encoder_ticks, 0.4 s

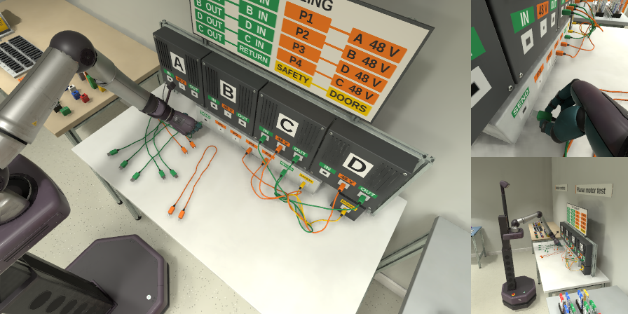R joints -11 76 -3 76 93 -40 11, 687 -31 854, 57 -1 -82, -1 -100 0, 5, tips 16 33 124, 15 61 125, 7 45 63, -10 43 56, -22 42 51. Torso joints 825. Base. Camera 145 -603 1760, 47 32 -83, 60 -80 3
1918,2911,2017,2917,3101,1587,2176,5,16,33,124,15,61,125,7,45,63,-10,43,56,-22,42,51,825,0,0,2048

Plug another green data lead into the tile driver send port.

1920,2920,2018,2903,3102,1587,2170,0,16,40,122,17,53,123,7,44,64,-10,43,56,-21,41,51,825,0,0,2048
